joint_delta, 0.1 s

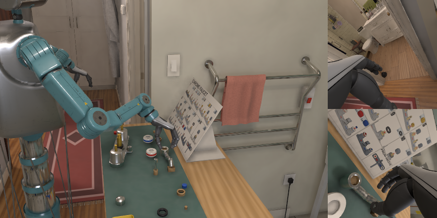R joints 25 36 -34 91 1 -82 47, 481 -386 86, -14 -31 -94, 91 -41 0, 33, tips 16 22 124, 23 71 125, 6 71 125. L joints 49 79 -80 131 23 -62 83, 371 335 162, 0 0 -100, -98 -20 0, 96, tips 15 12 123, 21 -106 124, 4 -106 125. Torso joints 481. Base. Camera -210 -1383 780, 52 76 -39, 83 -55 2

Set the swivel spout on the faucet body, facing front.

R500500500500500499500503t500499500i500501500m500502500 B500500500
